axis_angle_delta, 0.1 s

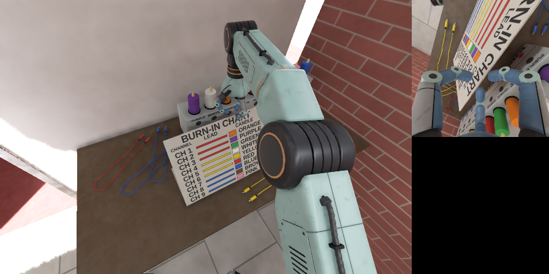R 488 392 285, -6 -10 -99, 54 83 -12, 31, tips 0 -24 133, 20 12 133, -20 12 133. Base. Head 30 51. Camera 39 248 714, 54 32 -78, 51 -86 0

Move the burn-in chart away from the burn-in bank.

position: 0.0 0.0 0.0; rotation: -0.55 -0.84 0.04 0.1; gripper: 3.1; index: 0.0 0.0 0.0; middle: 0.0 0.0 0.0
base: -2.0 2.8 0.0
